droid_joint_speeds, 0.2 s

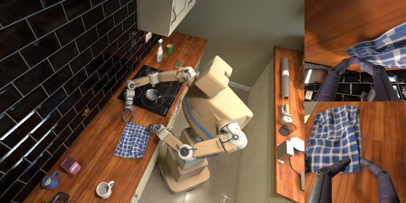R joints 57 39 -51 54 -67 5 131, 527 -282 969, 30 57 -76, 79 -60 -14, 21, tips 0 -19 146, 0 19 147. L joints 56 -9 -89 65 -30 -24 -24, 379 -189 929, 24 -65 -72, 94 35 0, 0, tips 0 5 146, 0 -4 147. Torso joints 630. Camera 625 515 2165, -24 -60 -77, -94 34 3

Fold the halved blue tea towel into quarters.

[0.00, 0.00, 0.00, 0.00, 0.00, 0.00, 0.00, 0.83, 0.000, 0.000, 0.000, 0.000, 0.000, 0.000, -0.01, 0.01, 0.00, 0.02, 0.00, -0.01, 0.00, 1.00, 0.000, 0.000, 0.000, 0.000, 0.000, 0.000, 0.000]
